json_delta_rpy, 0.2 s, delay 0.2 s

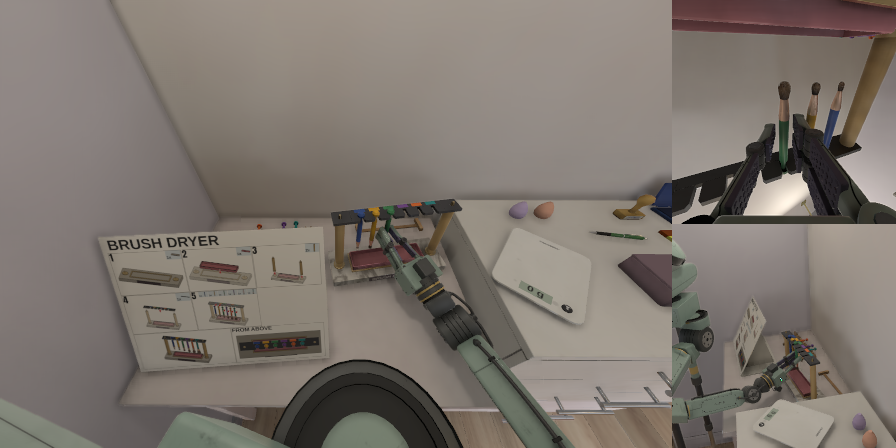R 642 4 141, 68 70 24, -72 70 0, 22. Base. Camera 234 23 563, 68 20 -71, 28 -96 0

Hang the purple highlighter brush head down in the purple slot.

{"arm": {"position": {"x": -10.8, "y": -10.2, "z": 1.6}, "rotation": {"roll": -0.3, "pitch": -1.1, "yaw": 0.3}}}
